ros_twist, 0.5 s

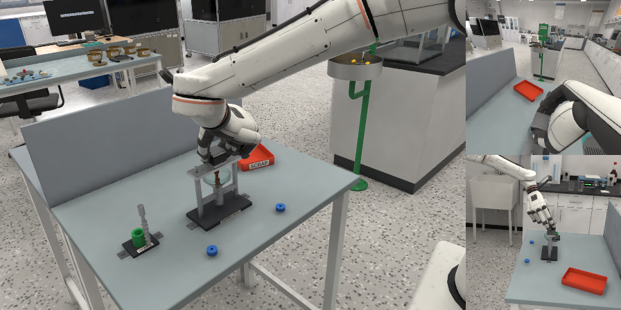R 667 72 180, 49 -8 -87, -16 -99 0, 36, tips 22 37 176, 33 93 178, 9 94 177, -14 58 84, -30 58 75. Base. Camera 136 623 574, 58 -67 -47, -77 -63 -5

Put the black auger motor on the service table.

twist: {linear: {x: 0.000, y: 0.000, z: 0.046}, angular: {x: 0.00, y: 0.00, z: 0.00}}
gripper: {position: 0.021}
thumb: {thumb_x: 0.000, thumb_y: 0.000, thumb_z: 0.000}
index: {index_x: 0.000, index_y: 0.000, index_z: 0.000}
middle: {middle_x: 0.000, middle_y: 0.000, middle_z: 0.000}
ring: {ring_x: -0.001, ring_y: 0.005, ring_z: -0.007}
little: {little_x: -0.002, little_y: 0.004, little_z: -0.006}
cmd_vel: {linear: {x: 0.000, y: 0.000}, angular: {z: 0.000}}
